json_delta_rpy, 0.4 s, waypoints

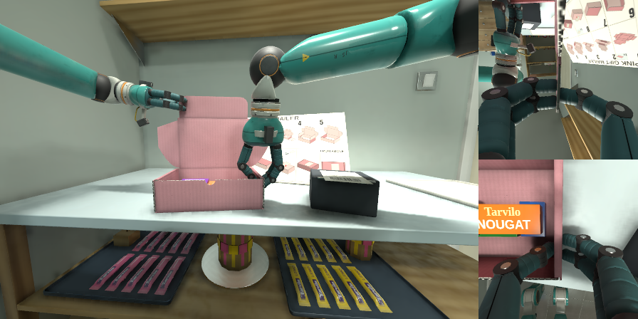R 549 -112 860, 24 0 -97, 0 -100 0, 4, tips 0 -11 144, 12 11 145, -12 10 145. L 675 70 1055, -3 -98 -17, 99 -5 9, 0, tips 0 7 128, 12 -8 130, -12 -8 130. Base. Head -8 6. Camera 184 -13 948, 98 -14 -11, -14 -99 0

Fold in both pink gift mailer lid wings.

{"right": {"position": {"x": 0.0, "y": 0.0, "z": -1.1}, "rotation": {"roll": 0.0, "pitch": 0.0, "yaw": 0.1}, "grip": 0.00, "thumb": {"thumb_x": 0.0, "thumb_y": 18.3, "thumb_z": -9.3}, "index": {"index_x": 0.0, "index_y": -13.9, "index_z": -5.9}, "middle": {"middle_x": 0.0, "middle_y": -14.1, "middle_z": -6.1}}, "left": {"position": {"x": -12.0, "y": 1.3, "z": -4.3}, "rotation": {"roll": -1.1, "pitch": -24.0, "yaw": 0.3}, "thumb": {"thumb_x": 0.0, "thumb_y": -14.5, "thumb_z": -10.5}, "index": {"index_x": 0.0, "index_y": 13.2, "index_z": -7.5}, "middle": {"middle_x": 0.0, "middle_y": 12.8, "middle_z": -8.4}}, "base": {"forward": -0.1, "left": 0.0, "turn_left": 0.0}}
